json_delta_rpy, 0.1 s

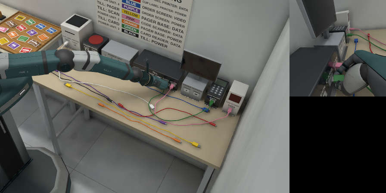R 612 642 890, -7 75 -66, 99 -3 -13, 0, tips 3 43 120, 16 64 126, 7 45 62. Base. Camera 1002 -456 2039, -28 61 -74, 88 48 6

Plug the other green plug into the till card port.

{"arm": {"position": {"x": -0.1, "y": -0.8, "z": 0.2}, "thumb": {"thumb_x": -0.5, "thumb_y": -1.4, "thumb_z": 1.0}, "index": {"index_x": -0.4, "index_y": 0.6, "index_z": 1.3}}}
